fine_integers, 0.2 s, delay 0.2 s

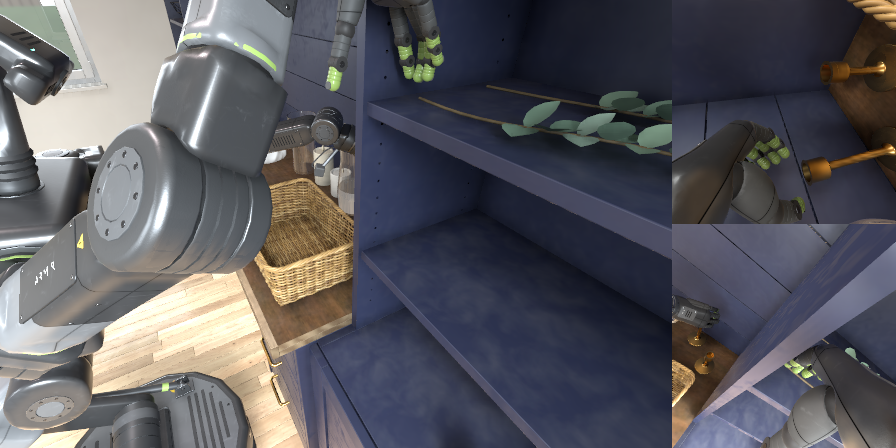R 534 -255 502, 0 0 -100, 100 0 0, 96, tips 15 -12 123, 21 106 124, 4 106 125, -13 107 122, -28 104 102. L 789 0 191, 75 16 -64, -21 98 0, 50, tips 15 -14 124, 21 -79 125, 4 -80 125, -12 -80 122, -28 -82 109. Camera 283 -618 584, 38 72 -57, 88 -48 -2
53402,-25484,50177,-22204,-22182,-1,9600,1492,-1201,12307,2112,10563,12425,393,10631,12533,-1256,10666,12163,-2814,10435,10223,78861,6,19141,-2406,22565,1118,5004,1509,-1442,12418,2095,-7920,12522,415,-7971,12542,-1238,-8004,12161,-2797,-8186,10874

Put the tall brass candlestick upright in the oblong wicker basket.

53394,-25481,50181,-22215,-22191,-2,9600,1492,-1200,12307,2113,10562,12425,393,10631,12533,-1256,10666,12164,-2814,10434,10224,79458,24,17128,-2301,22581,1083,4045,1509,-1942,12418,2095,-7420,12522,415,-7449,12542,-1238,-7478,12161,-2749,-7437,10874
